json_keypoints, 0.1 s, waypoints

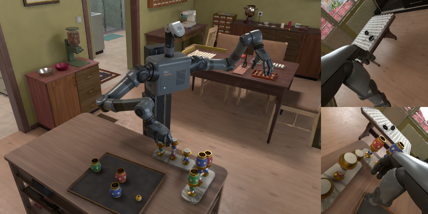R 487 -296 183, 0 1 -100, 78 63 1, 48, tips 17 14 124, 26 79 125, 6 79 125, -13 40 65. L 423 462 449, 0 0 -100, -100 0 0, 96, tips 17 13 122, 29 -106 123, 6 -107 125, -18 -107 121. Camera 1442 -857 1020, -76 43 -49, 49 87 2
{"right": {"points": [487.3, -296.4, 303.4, 460.7, -317.0, 183.2, 514.0, -274.1, 183.6], "thumb": [16.7, 14.1, 123.9], "index": [26.5, 79.1, 124.8], "middle": [5.6, 78.9, 124.7], "ring": [-13.1, 40.2, 64.9]}, "left": {"points": [422.7, 461.7, 568.9, 364.7, 461.6, 448.9, 480.7, 461.6, 448.8], "thumb": [16.8, 12.6, 122.0], "index": [29.1, -106.0, 123.5], "middle": [5.6, -106.9, 124.6], "ring": [-18.0, -107.0, 121.0]}}

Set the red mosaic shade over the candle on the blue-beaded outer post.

{"right": {"points": [492.2, -346.5, 296.3, 463.6, -365.4, 176.3, 521.4, -328.1, 176.4], "thumb": [16.8, 13.8, 123.9], "index": [26.7, 79.3, 124.8], "middle": [5.6, 79.2, 124.7], "ring": [-13.2, 40.4, 65.9]}, "left": {"points": [422.9, 462.3, 569.0, 364.9, 462.1, 449.0, 480.9, 462.4, 449.0]}}
